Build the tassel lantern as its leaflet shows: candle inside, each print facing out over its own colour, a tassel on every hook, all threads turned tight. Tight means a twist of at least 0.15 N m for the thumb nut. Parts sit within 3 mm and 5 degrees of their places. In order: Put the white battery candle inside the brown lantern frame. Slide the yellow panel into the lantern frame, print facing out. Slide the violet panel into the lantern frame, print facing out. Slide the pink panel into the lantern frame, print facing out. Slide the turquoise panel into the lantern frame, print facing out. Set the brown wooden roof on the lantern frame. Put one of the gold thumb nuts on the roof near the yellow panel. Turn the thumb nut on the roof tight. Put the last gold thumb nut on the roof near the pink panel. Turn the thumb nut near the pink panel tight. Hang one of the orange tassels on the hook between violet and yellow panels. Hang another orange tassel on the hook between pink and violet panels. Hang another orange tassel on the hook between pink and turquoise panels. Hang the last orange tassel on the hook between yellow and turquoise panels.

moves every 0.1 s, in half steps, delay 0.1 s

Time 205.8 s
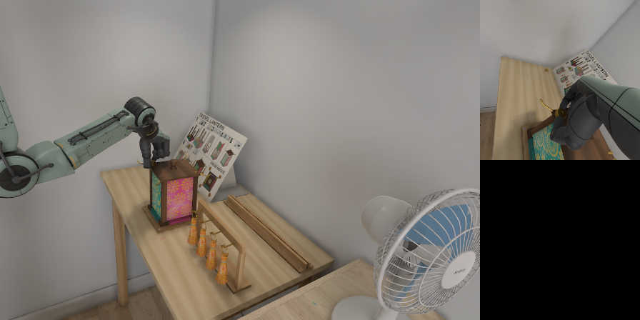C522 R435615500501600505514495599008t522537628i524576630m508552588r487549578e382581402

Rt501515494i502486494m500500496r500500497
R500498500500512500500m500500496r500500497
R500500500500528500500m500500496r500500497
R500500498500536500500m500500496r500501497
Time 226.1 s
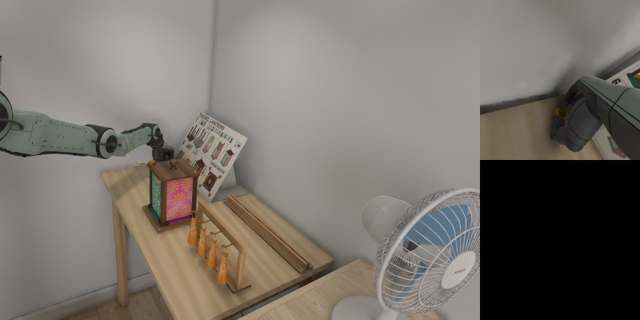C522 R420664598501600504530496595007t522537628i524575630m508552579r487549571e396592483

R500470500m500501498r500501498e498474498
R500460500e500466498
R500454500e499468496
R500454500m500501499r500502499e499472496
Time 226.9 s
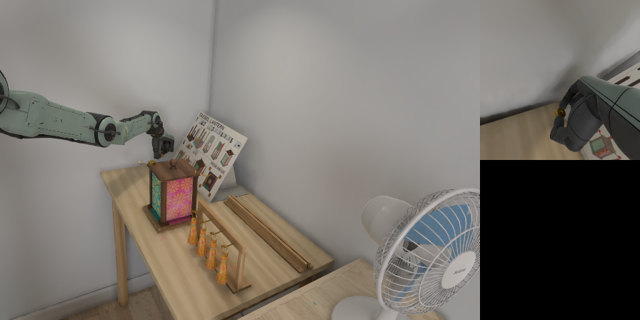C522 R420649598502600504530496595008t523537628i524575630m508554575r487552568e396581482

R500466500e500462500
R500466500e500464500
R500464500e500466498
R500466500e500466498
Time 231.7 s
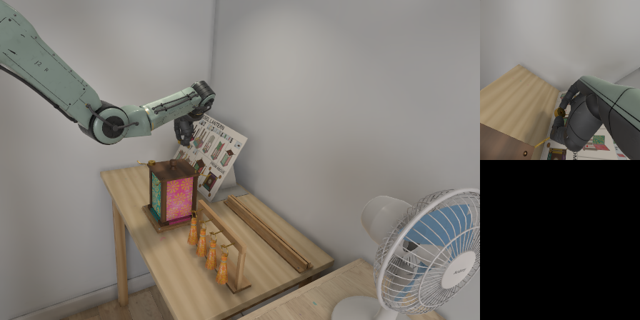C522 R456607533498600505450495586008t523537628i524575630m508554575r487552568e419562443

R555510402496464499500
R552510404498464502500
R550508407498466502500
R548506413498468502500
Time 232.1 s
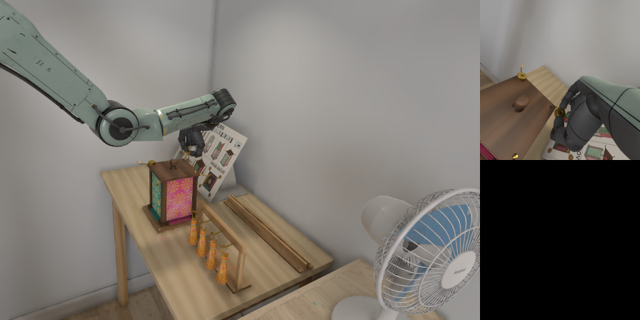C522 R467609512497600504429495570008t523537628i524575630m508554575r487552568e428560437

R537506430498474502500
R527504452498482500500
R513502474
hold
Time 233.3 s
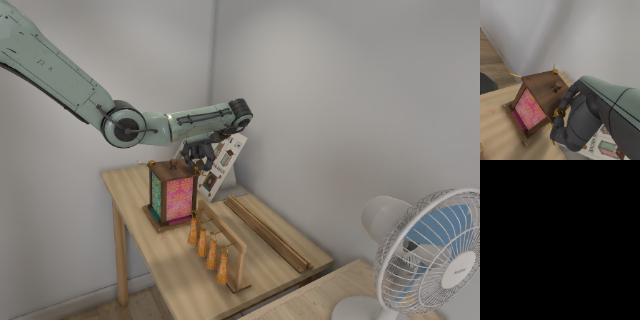C522 R475612493497600503416496554008t523537628i524575630m508554575r487552568e433558432

R500512500
R500508500
R500506500
hold
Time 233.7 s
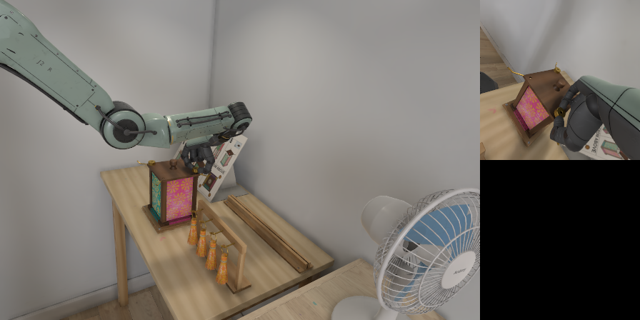C522 R474614493496600503416496554008t523537628i524575630m508554575r487552568e433559432

hold
hold
R502502498500526500500
R502502498500554500500t501505499i501495498
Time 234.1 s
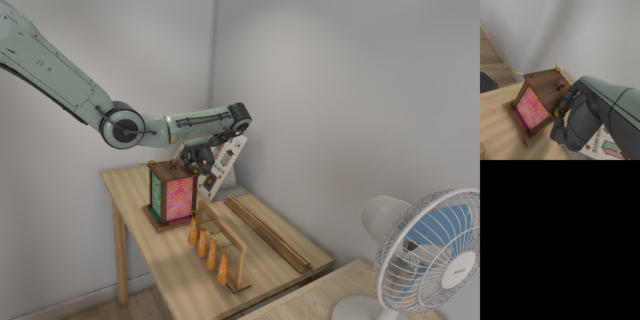C522 R474615493497600503416496554008t523537628i524575630m508554575r487552568e433559432

R501500496500564500500
R501500496500564500500i500495498
R500502498502564500500
R500502498502566500500
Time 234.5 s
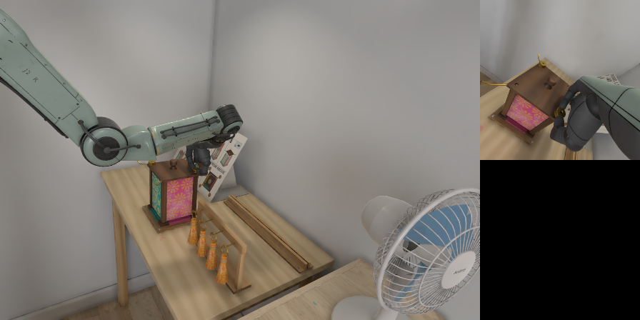C522 R475615492498600503447496585008t522538628i524575630m508554575r487552568e424569423

R500500498500566500500
R500500498500564500500
R500502498500564498500
R498502500500564498500
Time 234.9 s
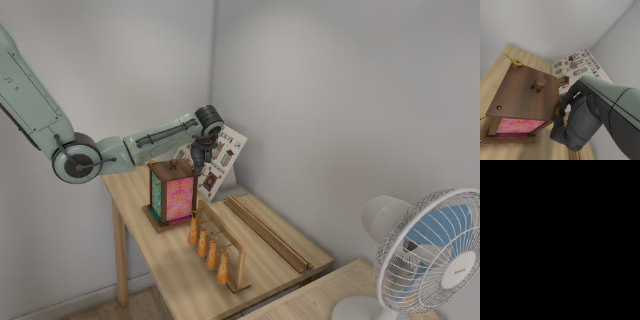C522 R475615492499600504493496600008t523538628i524575630m508554575r487552568e411577416

R498500500502564498500
R498502500500564500500
R498502500500564500500
R498500500500564498500
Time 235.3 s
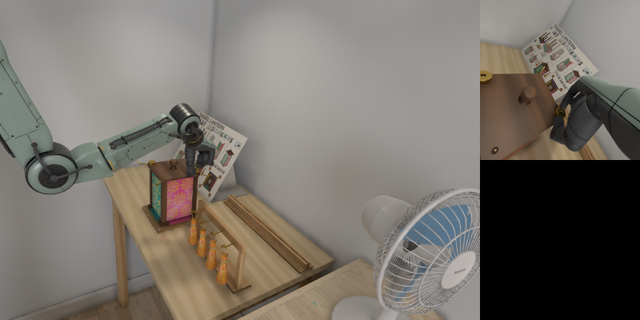C522 R475615491501600504541496591008t523537628i524575630m508554575r487552568e399582411

R498500500500562498500
R498502502498562500500
R498502502498562500500
R498500502498564500500
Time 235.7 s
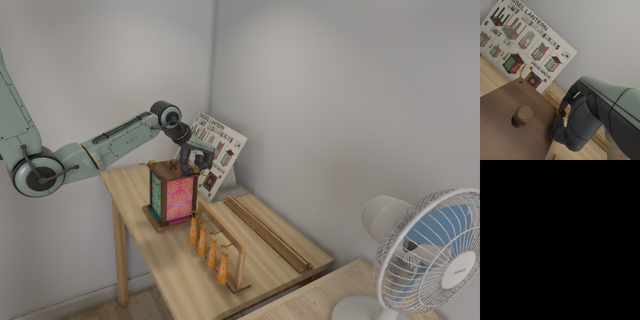C522 R475615491503600503579496562008t523537628i524575630m508554575r487552568e392583410

R498500502498564500500
R500502502498560500500t501504498i501496498
R500502502498540500500t500502499i500498499
R500500502498512500500t501500500i500501500
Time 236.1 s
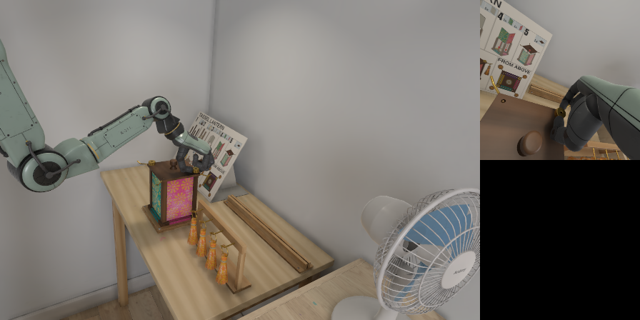C522 R474615491504600502598496519008t522537628i524575630m508554575r487552568e392583415

R500500500498478500500t500499500
R502498498498450500500i500501500
R502498498500438500500t500499500i500501500
R502496500500436500500t500497501i500503500
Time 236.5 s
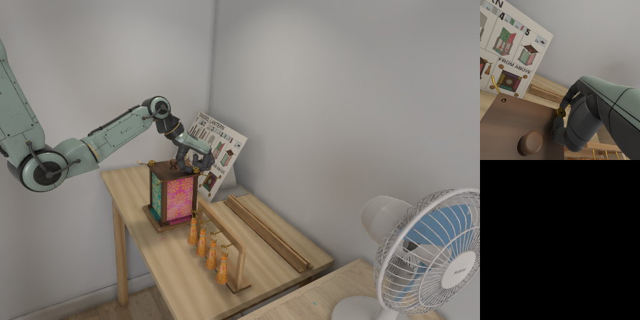C522 R474615491504600501595495531010t522536628i524576630m508554575r487552568e391583413

R502496500500436500500t500494501i499506500m500499503r500499503
R502496502500436500500t500495500m500499507r500498506
R502498502500436500500t500498500r500499506
R502500500502436502500i500501500m500500507r500499506
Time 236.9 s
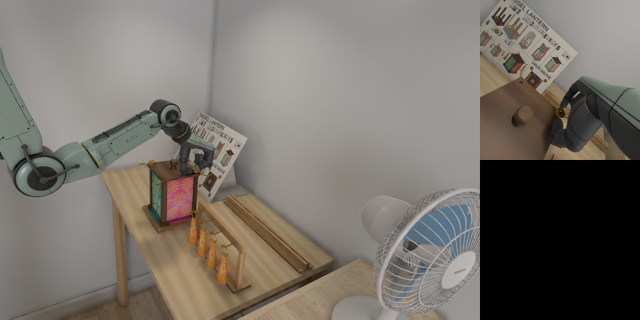C522 R475614491504600503570496572017t522531629i523582630m508553579r487551571e394583410

R502500500502434502500i500499500m500500507r500499506
R502500500500434502500i500499500m500500506r500498505
R502500502500432502500
R500500502500430502500m500500502
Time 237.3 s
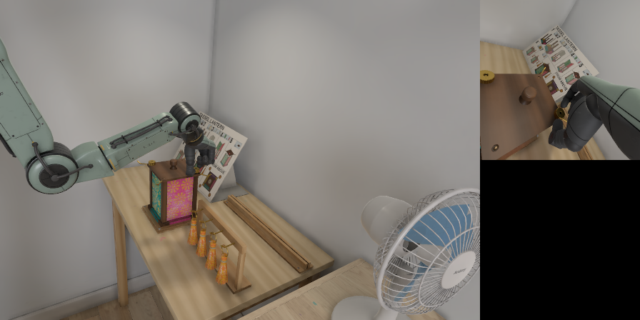C522 R475614492502600504527496596017t522531629i523582630m508553588r487549578e402581412

R500500502500430500500
R500500502500432502500
R500500502500432502500
R500500500498432502500
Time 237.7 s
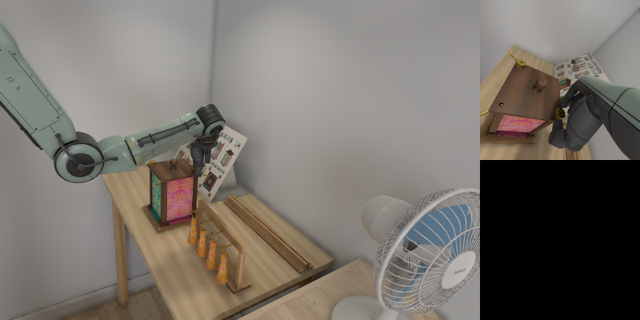C522 R475614492500600505475495597017t522531629i523582630m508553589r487548579e415575418

R500500500498432502500t500503500i500497500
R500502502500432500500t500506500i501494500
R500502502500442500500t500509499i501491500
R498500502498468502500t500509499i501495500
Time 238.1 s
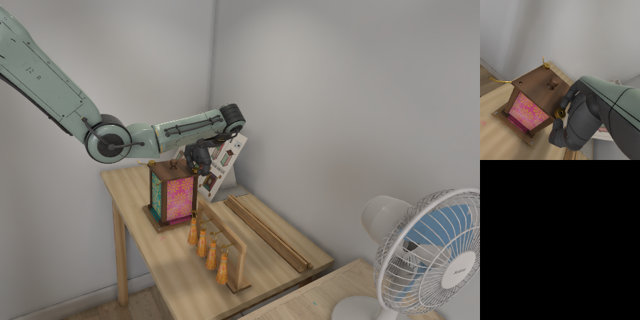C522 R475615492497600504430496571013t522534629i523579631m508553589r487548579e428565427

Rt500497499i500500499
R500500498500500500500t500499498i500498498m500500497r500500498
Rt500500498i500496498m500499496r500500496
R500500500i501496498
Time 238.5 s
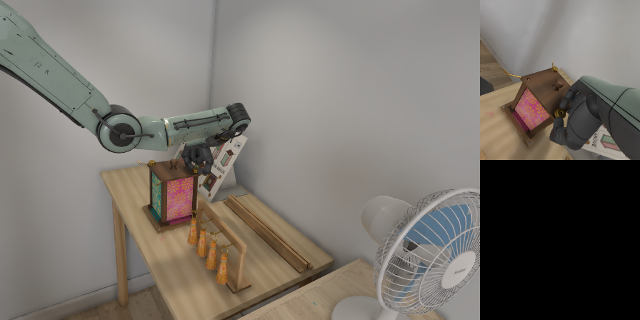C522 R474615493496600503421496561010t522535628i523577630m508553589r487548579e432561430

R500500500500512500500t500502500i500496499m500500496r500500496
R502500498500538500500m500500496r500500497
R502500498500560500500m500500496r500500497
R501500496500568500500t501503499i501496499m500500496r500501497
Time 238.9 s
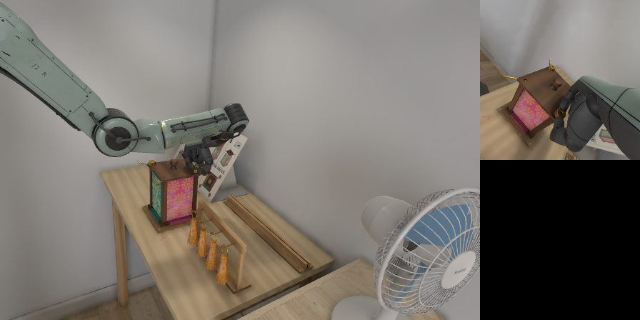C522 R474615493497600503429496570009t522536628i524575630m508552583r487549574e429564427

R501500496500570500500i501495498m500500496r500501497
R502502498500570500500t501504499r500501497
R502502498502570498500i501494498m500501497r500501497
R500500498502570498500t500505499
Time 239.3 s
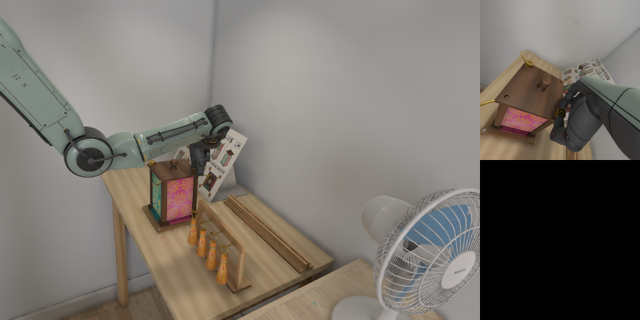C522 R475615492498600503474496596008t523536628i524575630m508552579r487550570e416574418

R499500496500568498500m500501498r500501498
R499502496500568500500m500501499r500502499
R500502498500568500500
R500502498500566498500
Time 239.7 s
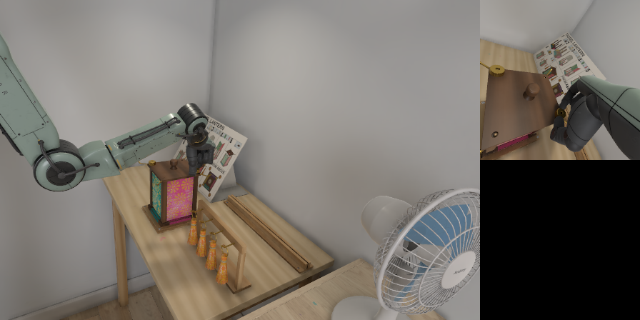C522 R475615492501600504526496597008t522537628i524575631m508554576r487551567e403581412

R498500498500564498500
R498500498500564500500
R498502498500564500500
R498502498500562498500
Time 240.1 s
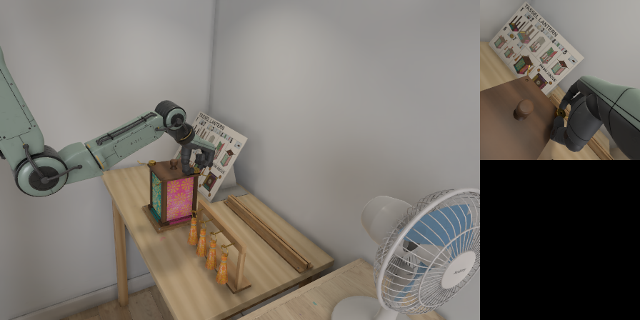C522 R475615491503600503569496572008t522537628i524575631m508554576r487552567e394583410

R498500498500562498500
R498500498500564500500
R498502500500566500500t501504499i501495498
R498500500498546500500t500501499i500498499
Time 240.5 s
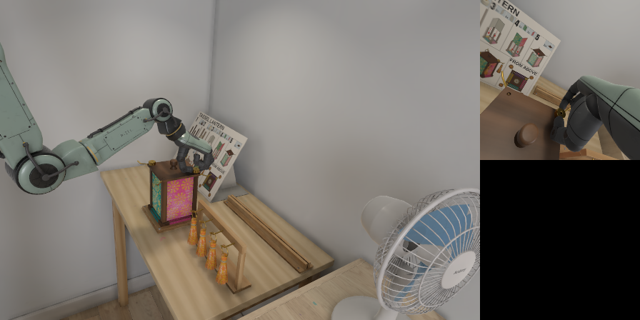C522 R474615491504600502594495533008t522537628i524575631m508554576r487552567e391583413

R500500498498518500500t500499500i500501500
R500500498
Rt500499500i500501500
Rt500499500i500501500
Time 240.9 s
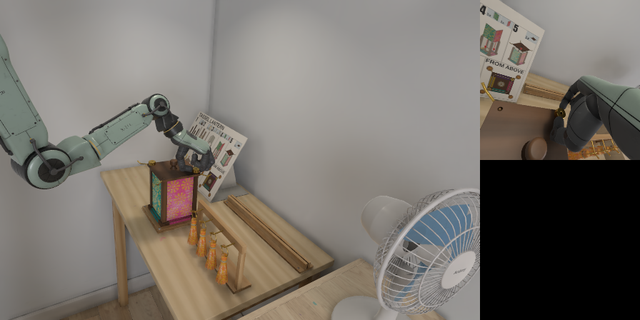C522 R474615491505600500599495512010t522536628i524576631m508554576r487552567e392582416

Rt500497500i500502500
Rt500494501i499506499m500499503r500499502
Rt500495500m500499507r500497507
R500500500t500498500i499503500m500500507r500497508
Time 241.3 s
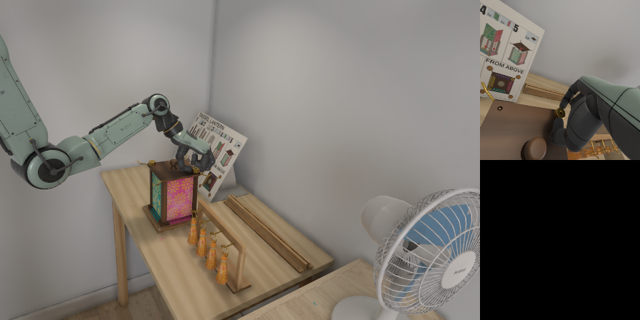C522 R474615491505600500599495513015t522533629i524579631m508554577r487552568e392582416

R500500500500498500500m500500507r500498508
R500500500500476500500m499500506r500499505
R502498500500450500500m499499505r500500504
R502498498500436500500r500500502
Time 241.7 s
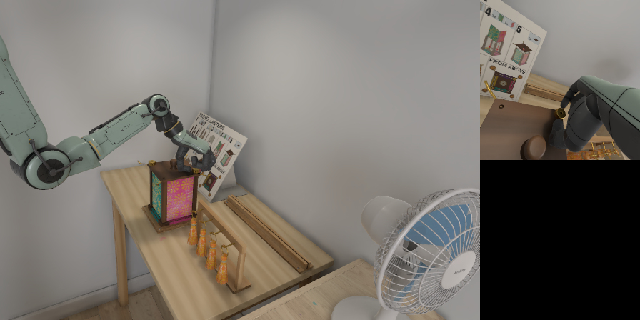C522 R474615491505600501598495520018t522530629i523582631m508553586r487549577e392583415

R502496498502436500500m500500502
R502498500502436500500
R504498503502436500500
R504498503500438500500
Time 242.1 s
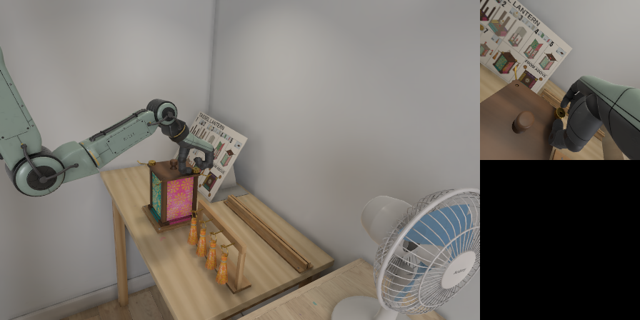C522 R474614491504600502578496563018t522531629i523582631m508553589r487549579e392583410

R502498500500436500500
R500500500502434502500
R502500502502434502500
R502500502500432502500
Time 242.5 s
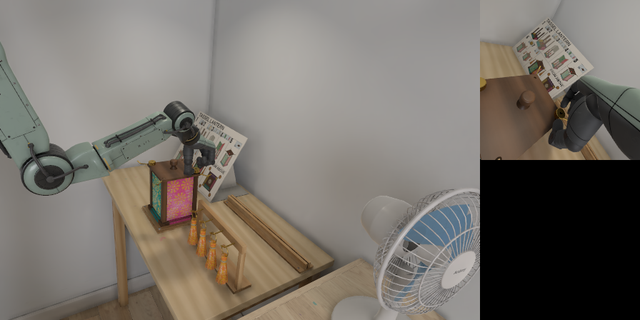C522 R475614492502600504539496592018t522531629i523582631m508553589r487549579e399582411

R502500502500430502500
R502500502500430500500
R502500500500432500500
R500498502500432502500
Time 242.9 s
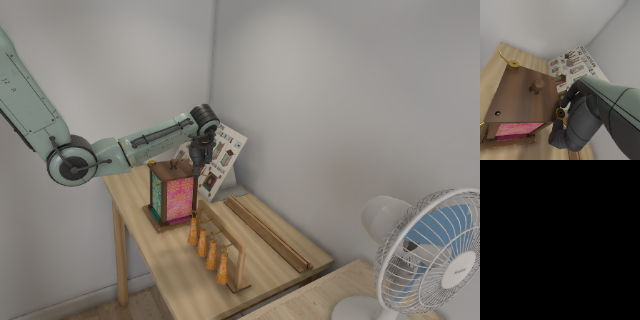C522 R475614492500600505488496599018t522531629i523582631m508553589r487549579e412577416

R500498502498432502500
R500502502498432502500t500503500i500497500
R498504502500432502500t500506500i501493500
R498502502500442500500t500509500i501490500
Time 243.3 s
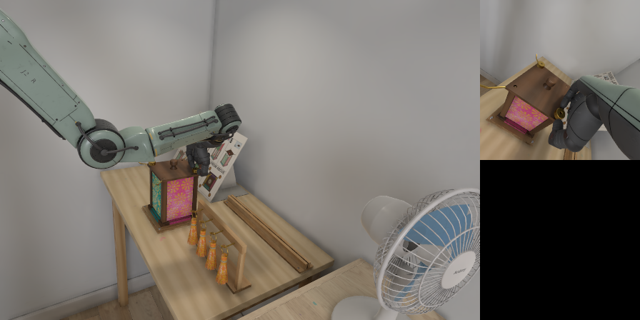C522 R475614492498600504440496580017t522531629i523582631m508553589r487549579e426567424

R500500500500470500500t500509500i501495500
R500498500498492500500t500502500i500499499
Rt500497499i500498498m500500499
R498500500500500500500t500499498i501494497m500500496r500500497
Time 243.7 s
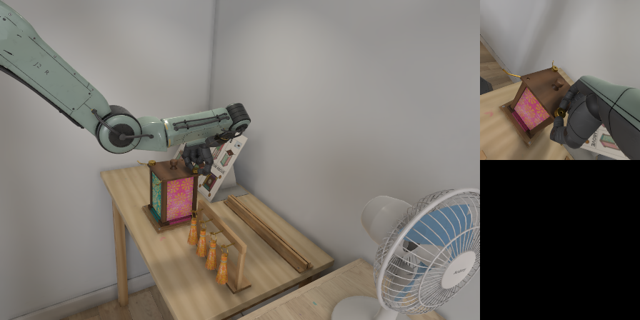C522 R475615493497600503421496561008t522537630i524576632m508553589r487549579e432561430

R500502500500512500500t500502497
R502500498500538500500m500500496r500500496
R503498496500560500500t500505499i501494498m500500496r500500497
R501500496500568500500i501493498r500500497
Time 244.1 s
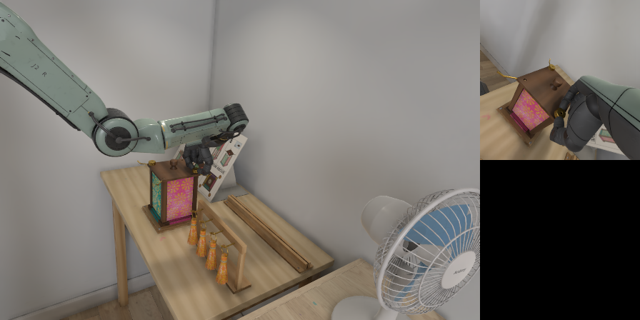C522 R474615493497600503429496571008t522536628i524574630m508553585r487549576e429564427

R501500496502568500500t501504499m500500496r500500497
R501500496502570500500m500500496r500501497
R501500496500570500500r500501497
R501500496500568498500m500500497r500501497
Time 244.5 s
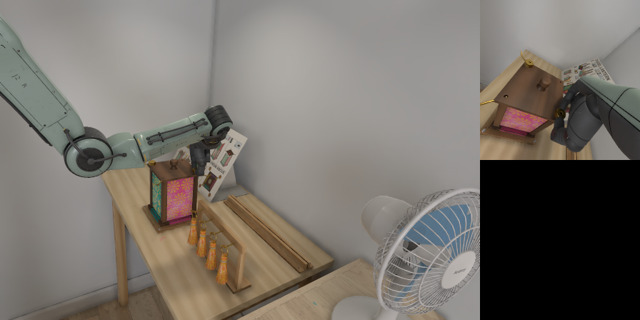C522 R475615492498600504474496596008t521536628i524574631m508553580r487549572e416574418

R499500496500568498500m500501497r500501497
R499500496500570498500
R498500498500570498500
R498500498500568498500m500500499r500501499
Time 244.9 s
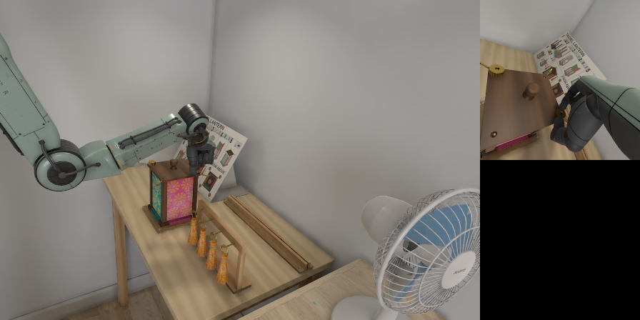C522 R475615492501600504525496597008t522537628i524574631m508554577r487550569e403581412

R498500498500566498500
R496500497500564500500
R496500497500562500500
R498500498500562498500
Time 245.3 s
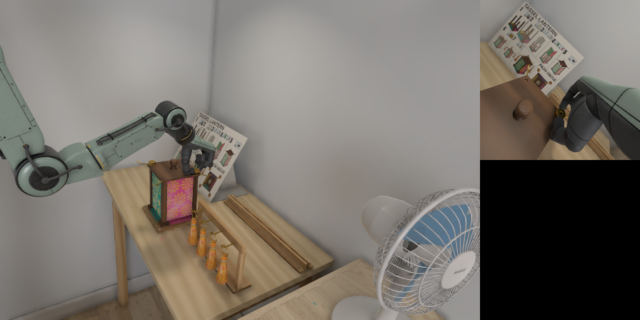C522 R475615491502600503569496572008t522536628i524574631m508554576r487551568e394583410

R498500498498564498500
R496500499498566500500
R498500500498564500500i501495498
R498500500498544498500t500501499i500498499
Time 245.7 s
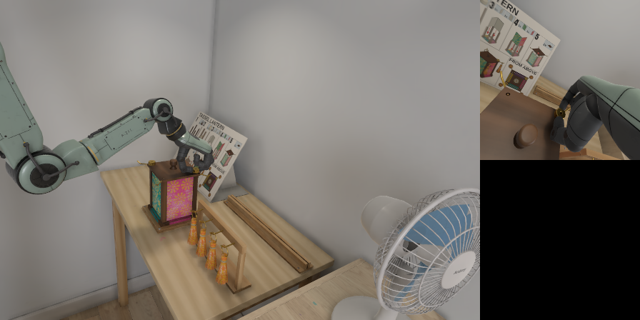C522 R474615491504600502595496532008t522536628i524573631m508554576r487551568e392583413

R498500500500518498500t500499500i499500500
R498500500500504500500i500501500
Rt500499500
R500500500t500499500i500501500
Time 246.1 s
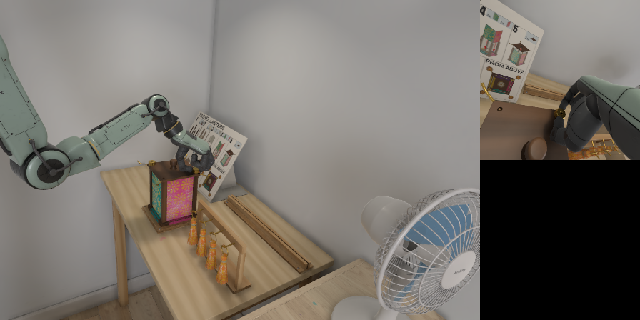C522 R474615491505600501599495512010t522536628i524575631m508554576r487551568e392582416

Rt500497500i500502499
Rt500494500i499507499m500499503r500499502
Rm500499507r500499506
Rt500498500i499504500m500500507r500497508
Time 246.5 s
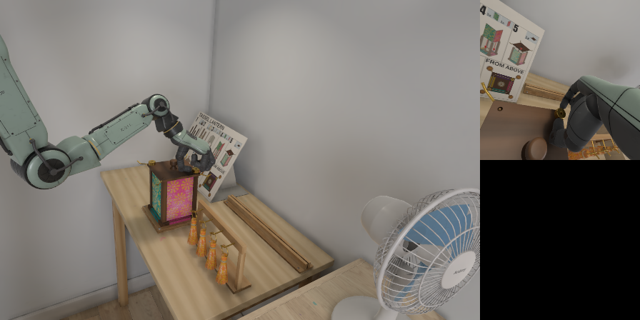C522 R474615491505600501599495512016t522531628i523580630m508553577r487551569e392582416

R500500500500498500500m500500507r500498508
R500500500500476500500m500500507r500499506
R502498500500448500500
R502496498500436500500m500500504r500500502
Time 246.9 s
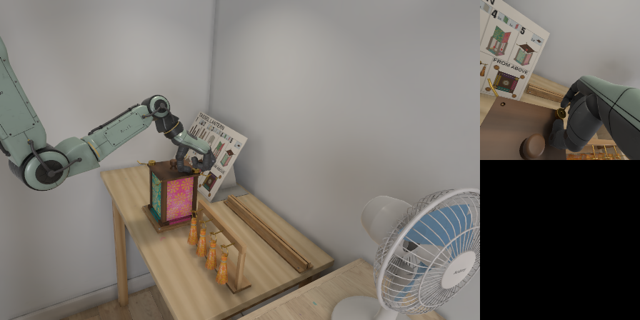C522 R474615491505600501597495525018t522530628i523582630m508553587r487548578e392583415

R502494498500436500500
R502498498500436500500
R504500503502438500500
R502500502502438502500
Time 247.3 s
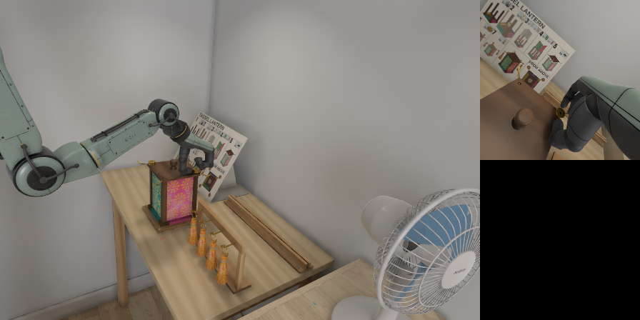C522 R475614491504600502574496568018t522530628i523582630m508553590r487548579e392583410

R502498500500436502500
R502498500500434500500
R502500502502432500500
R502500502502432502500
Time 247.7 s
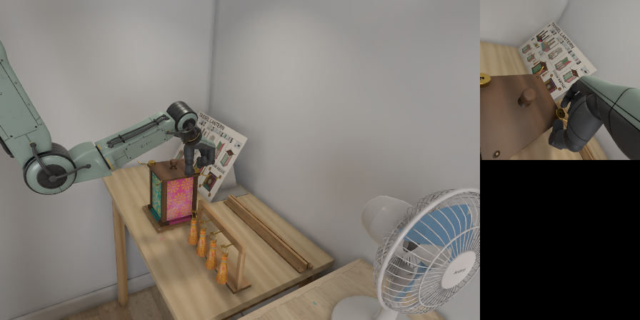C522 R475614492502600504533496594018t522530628i523582630m508553590r487548579e399582411

R502500502500432502500
R502500502500432502500
R500500502500432502500
R500498502500430500500
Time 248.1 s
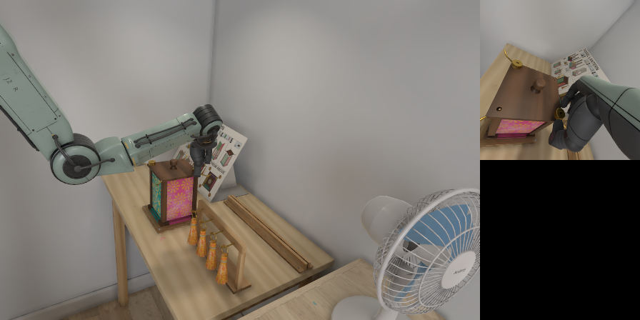C522 R475614492500600505482495598018t522530628i523582630m508553590r487548579e412577416

R500500500498432500500
R500502500498432502500t500503500i500497500
R500502502500432502500t501506500i501494500
R500502502500442502500t500509500i501491500
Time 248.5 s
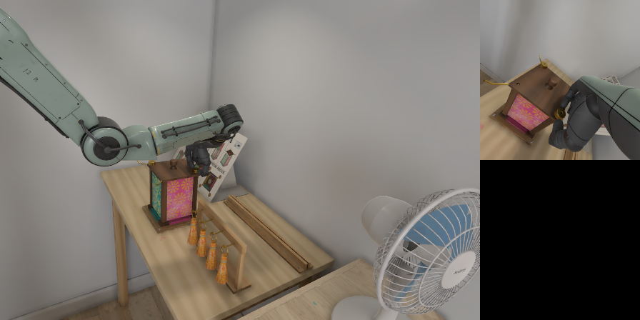C522 R475615492498600504435496576016t522532628i523581630m508553590r487548579e425567424

R500500502498470500500t500509500i500495500
R498498500498492500500t500503500i500500499
Rt500496499i500498498m500500499r500500499
Rt501498498i501496498m500500496r500500497
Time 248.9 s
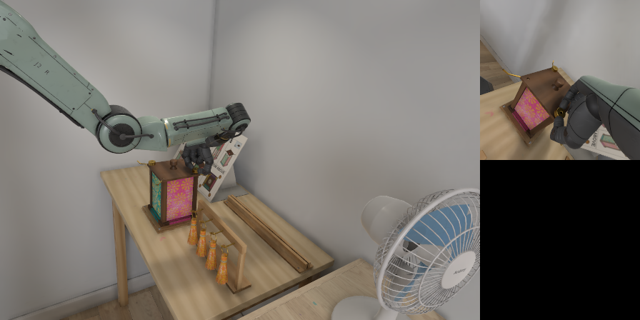C522 R474615493497600503421496561008t522537629i523577631m508553590r487548579e432561430

R500502500500512500500t501501498i501495498r500500496
R502502500500538500500m500500496
R502500498500560500500t500504499i501494499m500500496r500500497
R503500496500568500500m500500496r500500497
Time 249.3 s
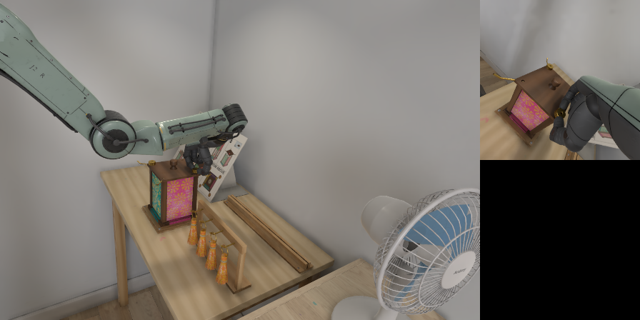C522 R474615493497600503434496575008t523536628i524574629m508553585r487548576e429564427

R503500496502570498500t500504499m500500496r500500497
R501502496502570498500i501494498m500500496r500501497
R501502496500570500500m500500496r500501497
R501502496500568500500m500500497r500501497
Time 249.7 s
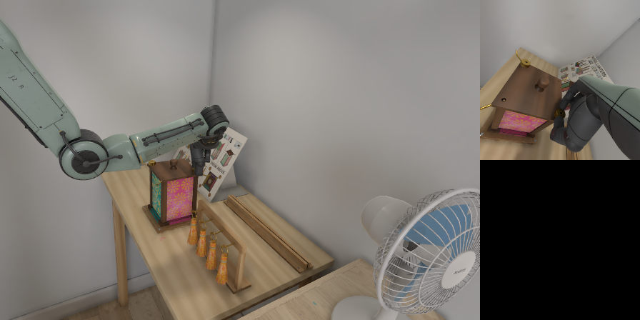C522 R475615492499600504480496598008t522537628i524574630m508553580r487549572e416574418

R501502496500568500500m500501497r500501497
R501502496500570498500
R498502498500570498500
R498502498500568498500r499502499
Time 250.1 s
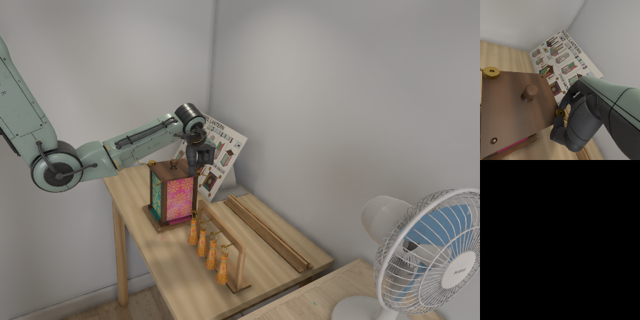C522 R475615492501600504532496595008t522537628i524574630m508554576r487550568e403581412

R498502498500564500500
R498502498500564500500
R498502498500562498500
R498502498498562498500
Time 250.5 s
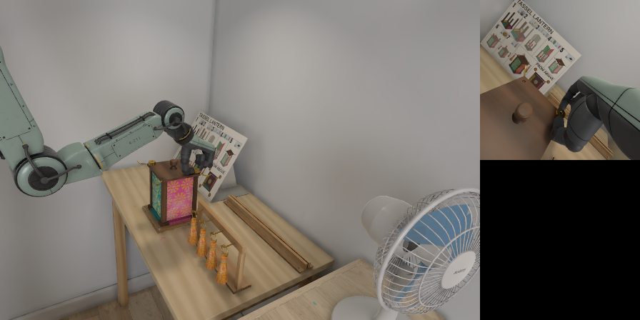C522 R475615491503600503573496568008t522537628i524574630m508554576r486552568e394583410

R498500498498562500500
R498502500500564500500
R498502500500566500500i500495498
R498500500500546500500t500501499i500498499
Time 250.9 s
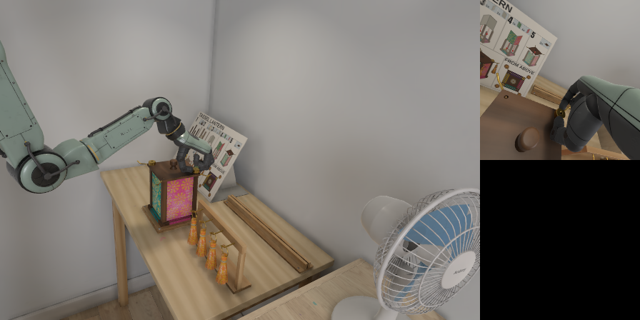C522 R474615491504600502596495527008t522537628i524574630m508554576r486552568e392583413

Rt500499500i500501500
hold
Rt500499500i500501500
Rt500499500i500501500
